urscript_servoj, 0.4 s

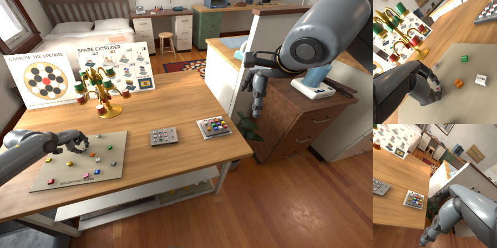R joints 58 70 -24 118 -110 97 -129, 493 -154 1142, 0 0 -100, 100 0 0, 96, tips 17 -13 122, 29 106 124, 6 107 125, -18 107 121. L joints -13 74 -5 101 70 -37 1, 504 507 825, 4 -2 -100, -99 13 -4, 7, tips 17 -30 124, 25 -63 125, 6 -44 75, -13 -40 67. Torso joints 648. Camera 130 5 1404, 69 5 -72, 7 -100 0
servoj([1.0184, 1.2229, -0.4194, 2.0630, -1.9228, 1.6988, -2.2538]) # right
rq_move(0) # right
set_thumb([0.017, -0.013, 0.122]) # right
set_index([0.029, 0.106, 0.124]) # right
set_middle([0.006, 0.107, 0.125]) # right
set_ring([-0.018, 0.107, 0.121]) # right
servoj([-0.2313, 1.2842, -0.0818, 1.7665, 1.2298, -0.6443, 0.0252]) # left
rq_move(236) # left
set_thumb([0.017, -0.030, 0.124]) # left
set_index([0.025, -0.063, 0.125]) # left
set_middle([0.006, -0.044, 0.075]) # left
set_ring([-0.013, -0.040, 0.067]) # left
set_torso([0.648])

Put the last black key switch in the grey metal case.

servoj([-0.2335, 1.2861, -0.0776, 1.7689, 1.2316, -0.6446, 0.0264]) # left
rq_move(255) # left
set_thumb([0.017, -0.035, 0.124]) # left
set_index([0.025, -0.056, 0.125]) # left
set_ring([-0.013, -0.040, 0.066]) # left
